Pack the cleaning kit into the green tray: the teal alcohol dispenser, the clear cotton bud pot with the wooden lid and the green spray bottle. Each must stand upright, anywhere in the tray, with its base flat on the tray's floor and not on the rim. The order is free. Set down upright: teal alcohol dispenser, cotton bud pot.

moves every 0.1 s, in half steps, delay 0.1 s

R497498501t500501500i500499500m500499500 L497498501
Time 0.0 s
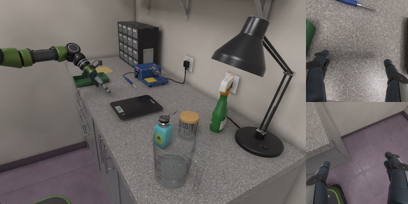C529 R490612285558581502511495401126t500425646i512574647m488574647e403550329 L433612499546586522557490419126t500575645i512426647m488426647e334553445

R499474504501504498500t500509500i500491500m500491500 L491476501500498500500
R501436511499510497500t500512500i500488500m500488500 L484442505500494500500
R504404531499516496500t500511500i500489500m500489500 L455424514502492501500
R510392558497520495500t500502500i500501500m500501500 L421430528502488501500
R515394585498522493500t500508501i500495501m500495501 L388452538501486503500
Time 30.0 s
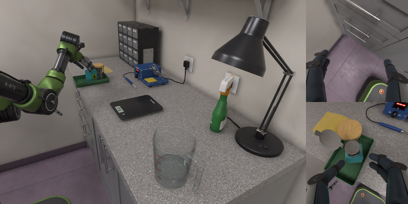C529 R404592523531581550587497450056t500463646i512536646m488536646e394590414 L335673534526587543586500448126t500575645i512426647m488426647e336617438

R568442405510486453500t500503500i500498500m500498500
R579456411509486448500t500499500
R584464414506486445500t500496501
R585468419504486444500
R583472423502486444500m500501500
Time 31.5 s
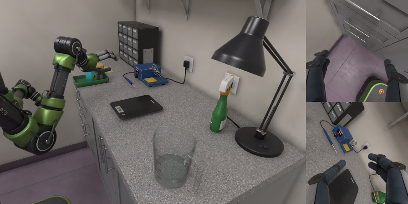C529 R453571475567522571545412484052t500464646i512534646m488534646e402609383 L335673534526587543586500448126t500575645i512426647m488426647e336617439

R574478437474484451500
R576476437474484453500
R577478440471484454500
R579478440469484456500
R581476443465484459500
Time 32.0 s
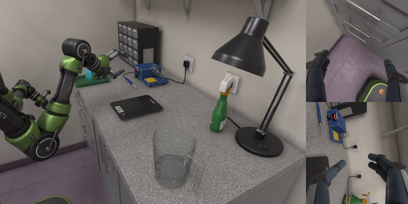C529 R469566463564513576513401506052t500464646i512534646m488534646e406610378 L335673534526587543586500448126t500575645i512426647m488426647e336617439

R582478445465486461500
R581478447462486462500
R585478449462486464500
R584478451459486465500
R588478452456486468500
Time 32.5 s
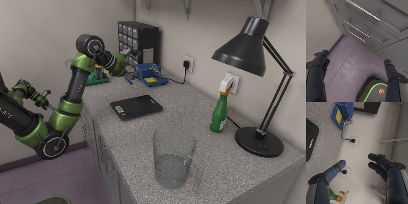C529 R487561452559516579482407532052t500464646i512534646m488534646e416607378 L335673534526587543586500448126t500575645i512426647m488426647e336617439

R589478454455486470500
R592478453452486473500
R592478453451486475500
R592476453450488479500
R595474452450488481500
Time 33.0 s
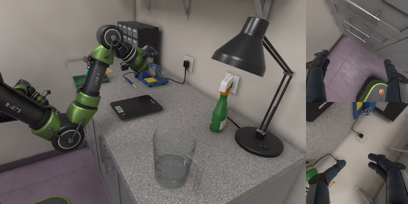C529 R507558442554532578460429557052t500464646i512534646m488534646e430600380 L335673534526587543586500448126t500575645i512426647m488426647e336617439

R596474452449488483500
R599476451448488485500
R601478450447490488500
R606480449446492490500
R610486449445492494500
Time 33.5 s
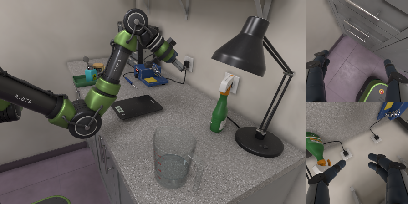C529 R528553432552554566448460575052t500464646i512535646m488534646e445588383 L335673534526587543586500448126t500575645i512426647m488426647e336617439

R615492448444492496500
R622502446445492500500
R624510447446492503500
R619518449456494504500
R601520456467496504500
